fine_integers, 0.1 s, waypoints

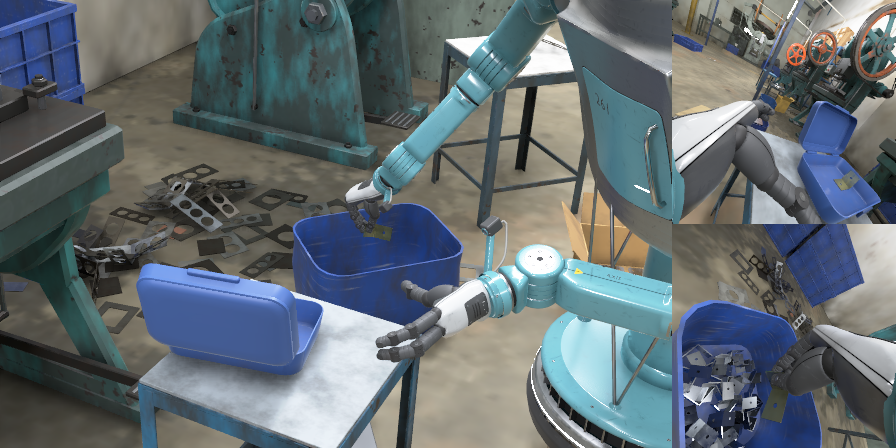R 351 -611 267, -21 -14 -97, 62 -79 -2, 0, tips 15 39 124, 21 51 125, 5 52 125. L 598 98 546, 81 -51 -29, -55 -84 -6, 96, tips 15 36 106, 21 -130 107, 4 -130 108. Camera 1017 1052 1257, -30 -82 -48, -95 32 4
35119,-61054,26667,28896,10003,-3769,0,1524,3899,12378,2147,5052,12534,459,5166,12485,59772,9781,54631,21964,-7109,16666,9600,1512,3619,10640,2123,-12968,10690,399,-13010,10813

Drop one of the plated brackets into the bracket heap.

34149,-62426,25201,28811,9781,-3899,0,1712,5362,11826,2022,4110,12147,418,4799,12341,59791,9778,54607,21960,-7101,16678,9600,1543,3635,10577,2117,-12985,10679,406,-13064,10869
